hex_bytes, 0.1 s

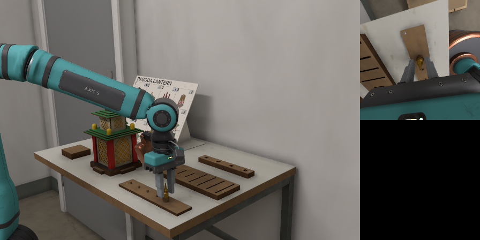R -52 461 996, 0 100 0, -74 0 -67, 27. Camera 502, -1 25 97, 100 2 0

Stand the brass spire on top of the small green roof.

800800800800800800C01
